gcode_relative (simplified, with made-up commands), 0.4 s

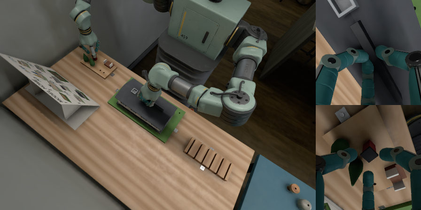R 311 -501 80, 0 0 -100, -50 86 0, 38, tips 0 -27 146, 23 13 146, -23 13 147. L 406 -41 135, 6 -17 -98, -100 2 -7, 7, tips 0 19 146, 6 -4 144, -5 -4 144. Base. Camera 732 151 859, -42 -16 -89, -55 82 11

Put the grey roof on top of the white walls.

T1 G91 G1 X-0.2 Y0.8 Z-22.8 A0.1 B0.1 C-0.5 S29.3
T1 M100 (thumb) 0.0 3.7 -0.1
T1 M100 (index) -3.3 -2.1 0.0
T1 M100 (middle) 4.0 -1.8 0.4
T2 G91 G1 X-0.1 Y0.0 Z2.0 A0.0 B0.0 C0.0 S19.1
T2 M100 (thumb) 0.0 13.5 3.1
T2 M100 (index) 11.1 -8.1 2.6
T2 M100 (middle) -12.9 -9.2 3.3
